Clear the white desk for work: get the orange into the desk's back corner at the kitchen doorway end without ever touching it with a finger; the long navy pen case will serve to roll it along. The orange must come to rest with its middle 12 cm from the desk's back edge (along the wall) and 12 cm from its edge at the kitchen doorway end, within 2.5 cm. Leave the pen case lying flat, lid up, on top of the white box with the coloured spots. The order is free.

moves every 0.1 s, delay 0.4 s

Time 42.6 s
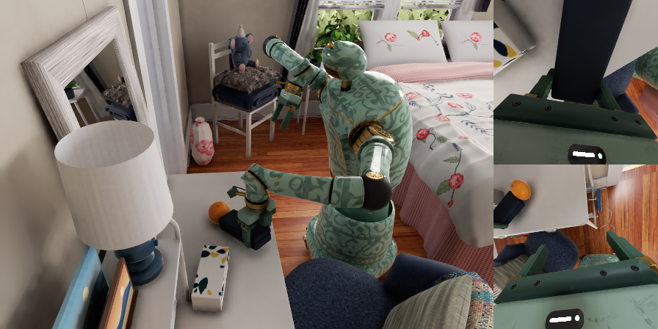C534 R530648531463589473480521596110e528595614 L510688422503600498572500569071e578626406

L494499506500501501500
L493498507
L492499509
L491499510
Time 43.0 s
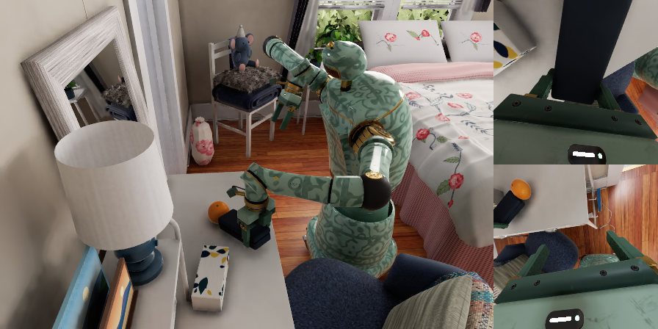C534 R530648531463589473480521596110e528595614 L509688423503600498572500569071e578626406

L491499510
L491498511
L491499511
L490499511
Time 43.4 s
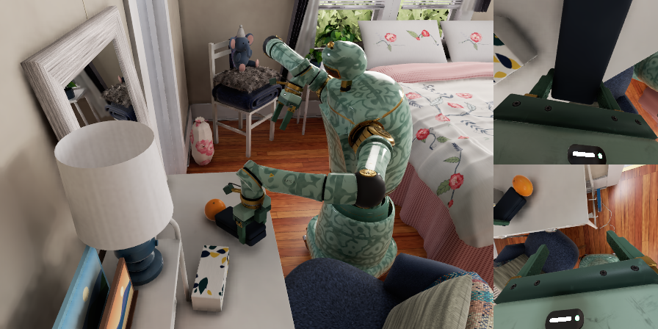C534 R530648531463589473480521596110e528595614 L506688426502600498573500569071e574625407

L490499511e489494507
L491499511
L491498511
L491499510
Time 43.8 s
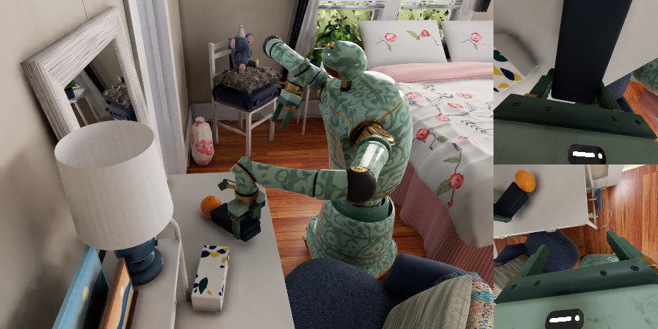C534 R530648531463589473480521596110e528595614 L502687430502600498573500569071e570624410

L492499509
L494499507
L497498504
hold
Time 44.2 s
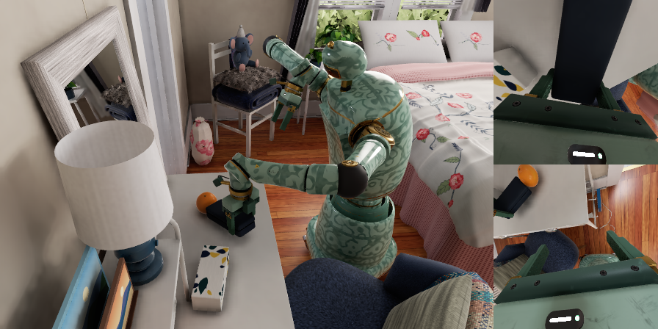C534 R530648531463589473480521596110e529595614 L497687435502600498573500569071e565623413

hold
L498499501500501500500
L494499502500502500500
L492499502500502500500
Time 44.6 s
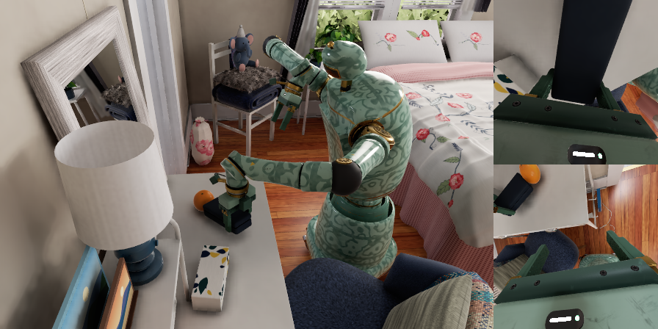C534 R530648531463589473480521596110e529595614 L495687437502600498573500569071e562622415

L491499503500502500500
L491499506
L491499510
L490499511
